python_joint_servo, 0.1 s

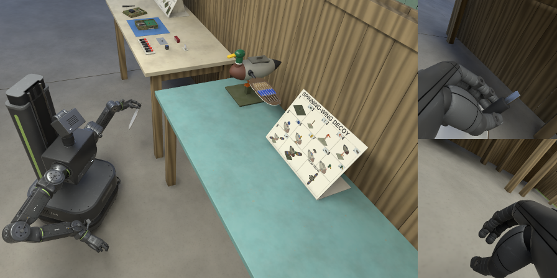R joints 66 92 -118 136 -19 -48 115, 363 -328 175, 28 9 -96, 95 -20 25, 26, tips 13 20 105, 20 58 105, 6 58 106, -9 34 55, -18 33 49. L joints -29 19 91 129 44 -67 77, 177 653 416, 88 24 -40, 26 -96 0, 11, tips 13 -25 105, 20 -48 106, 6 -50 105, -9 -36 47, -18 -35 43. Torso joints 54. Base. Camera 1029 -1127 1888, -13 73 -67, 97 24 8
right.servo_j([1.157, 1.611, -2.063, 2.373, -0.333, -0.841, 2.008])
right.gripper.move(0.026)
right.move_thumb(0.013, 0.020, 0.105)
right.move_index(0.020, 0.058, 0.105)
right.move_middle(0.006, 0.058, 0.106)
right.move_ring(-0.009, 0.034, 0.055)
right.move_little(-0.018, 0.033, 0.049)
left.servo_j([-0.515, 0.333, 1.586, 2.256, 0.776, -1.169, 1.349])
left.gripper.move(0.011)
left.move_thumb(0.013, -0.025, 0.105)
left.move_index(0.020, -0.048, 0.106)
left.move_middle(0.006, -0.050, 0.105)
left.move_ring(-0.009, -0.036, 0.047)
left.move_little(-0.018, -0.035, 0.043)
torso.move(0.054)
base.move(0.000, 0.000, 0.000)

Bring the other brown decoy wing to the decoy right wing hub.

right.servo_j([1.157, 1.611, -2.063, 2.373, -0.334, -0.842, 2.008])
right.move_index(0.020, 0.058, 0.106)
right.move_middle(0.006, 0.058, 0.105)
right.move_little(-0.019, 0.034, 0.049)
left.servo_j([-0.515, 0.333, 1.586, 2.257, 0.775, -1.170, 1.350])
left.gripper.move(0.000)
left.move_thumb(0.016, -0.046, 0.098)
left.move_index(0.018, -0.037, 0.101)
left.move_middle(0.005, -0.043, 0.102)
left.move_ring(-0.009, -0.035, 0.047)
base.move(0.034, -0.055, 0.091)
